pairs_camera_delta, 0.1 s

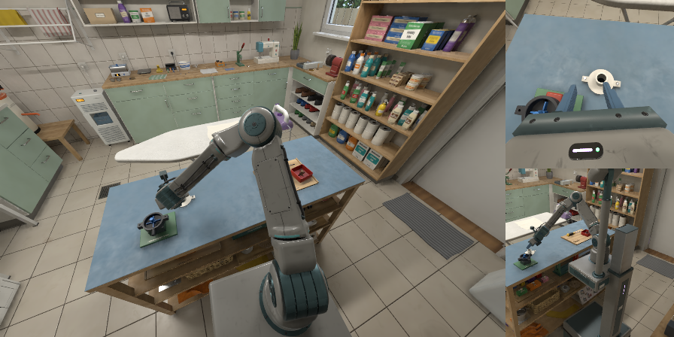R -347 129 739, -39 19 90, 80 -42 43, 50. Base. Head -18 44. Camera 709, 0 -72 -70

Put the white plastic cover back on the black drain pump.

position x=+14 y=+0 z=+29 rotation rx=+0.0 ry=-0.7 rz=-0.7 | base forward=+0 left=+0 turn_left=+0.0
